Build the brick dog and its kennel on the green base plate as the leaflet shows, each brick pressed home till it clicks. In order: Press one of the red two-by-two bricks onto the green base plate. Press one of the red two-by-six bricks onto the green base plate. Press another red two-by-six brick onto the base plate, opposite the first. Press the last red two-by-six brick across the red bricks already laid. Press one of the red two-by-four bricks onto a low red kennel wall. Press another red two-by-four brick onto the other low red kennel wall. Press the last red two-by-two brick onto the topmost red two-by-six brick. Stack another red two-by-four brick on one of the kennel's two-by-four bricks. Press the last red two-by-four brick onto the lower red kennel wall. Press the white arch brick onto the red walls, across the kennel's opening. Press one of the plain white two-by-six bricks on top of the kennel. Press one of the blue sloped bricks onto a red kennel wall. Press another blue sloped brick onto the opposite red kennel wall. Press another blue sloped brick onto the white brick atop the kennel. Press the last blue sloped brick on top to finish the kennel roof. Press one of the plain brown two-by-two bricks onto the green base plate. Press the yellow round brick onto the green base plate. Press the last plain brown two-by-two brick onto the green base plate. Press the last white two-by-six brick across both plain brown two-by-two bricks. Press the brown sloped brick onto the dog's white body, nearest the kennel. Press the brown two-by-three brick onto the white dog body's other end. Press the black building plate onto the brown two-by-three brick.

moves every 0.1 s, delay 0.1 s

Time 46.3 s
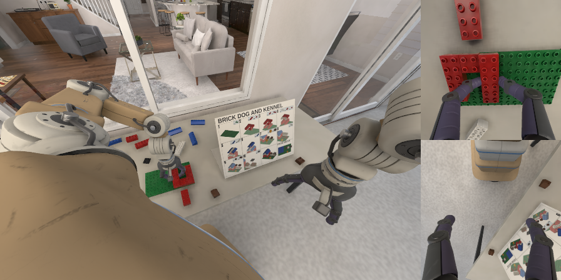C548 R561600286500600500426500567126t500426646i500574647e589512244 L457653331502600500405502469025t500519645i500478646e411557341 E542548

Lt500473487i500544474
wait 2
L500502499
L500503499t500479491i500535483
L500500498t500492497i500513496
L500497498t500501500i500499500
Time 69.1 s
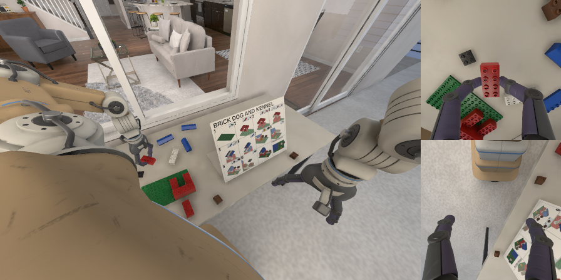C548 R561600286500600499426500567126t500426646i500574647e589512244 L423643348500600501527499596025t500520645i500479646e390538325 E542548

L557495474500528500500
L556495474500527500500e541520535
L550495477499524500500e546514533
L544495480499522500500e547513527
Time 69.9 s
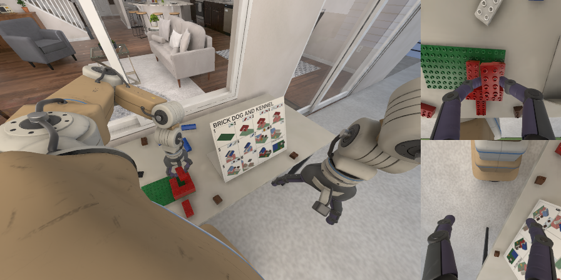C548 R561600286500600500426500567126t500426646i500574647e589512244 L468640329500600501587500550025t500520645i500479646e424550349 E542548

L505503496
L502500498500501499500
hold
L500498499
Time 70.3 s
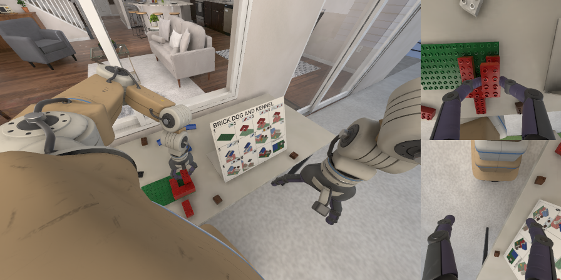C548 R561600286500600500426500567126t500426646i500574647e589512244 L471642327500600500590500543025t500520645i500479646e429551350 E542548

hold
L501500503500500501500
L503502505500500502500
L502505503
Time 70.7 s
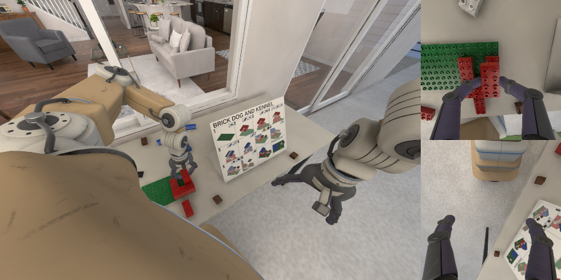C548 R561600286500600500426500567126t500426646i500574647e589512244 L471642328500600500590500544025t500520645i500479646e429551350 E542548

L500508501
L500509499
L501509497
L501506497
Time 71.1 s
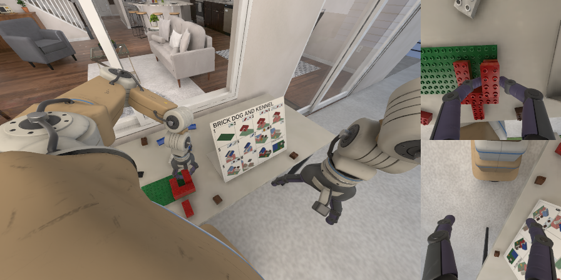C548 R561600286500600500426500567126t500426646i500574647e589512244 L472646329499600499590501543025t500520645i500479646e431552350 E542548

L500503498
L500502499
L500501499
L500500499
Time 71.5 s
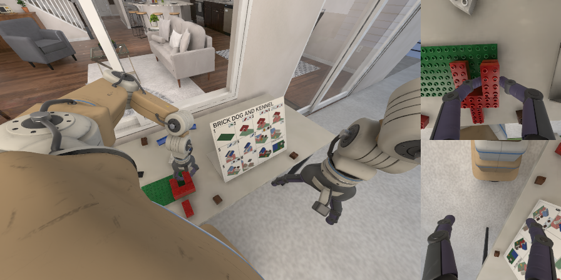C548 R561600286500600500426500567126t500426646i500574647e589512244 L472649329499600500590501543025t500520645i500479646e431554350 E542548

hold
hold
L500502499
L500505498
L499507498
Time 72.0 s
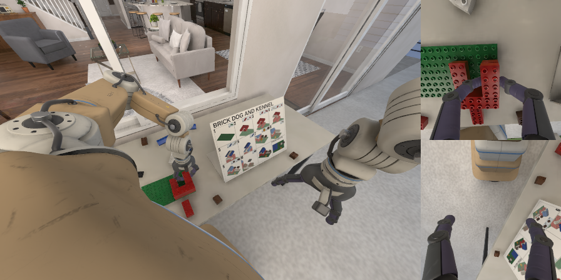C548 R561600286500600500426500567126t500426646i500574647e589512244 L472649329499600500590501543025t500520645i500479646e431554350 E542548

L499509498t500473487i500542476
hold
hold
L500501498t500478491i500533485
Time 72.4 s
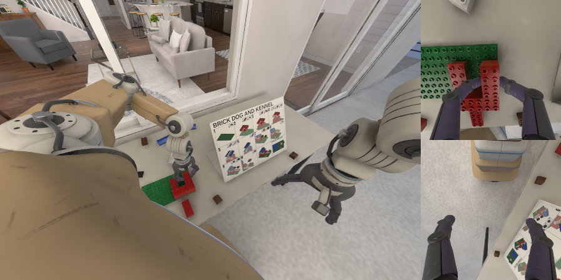C548 R561600287500600500426500567126t500426646i500574647e589512244 L472650329499600500590501543024t500520644i500479645e431555350 E542548

L500497498t500492498i500512497
L500497499t500501500i500499500
L500496499t500503500i500497500
L500488498t500504500i500496500
